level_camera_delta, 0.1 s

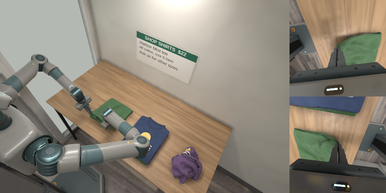R -226 1217 662, -6 98 17, -57 11 -82, 5. L -414 1216 791, 17 98 1, 57 -11 81, 4. Base. Camera 1319, 3 78 63, 100 -4 0

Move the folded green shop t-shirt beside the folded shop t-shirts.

R501485502499500500495 L501486503500500500496 B500500500
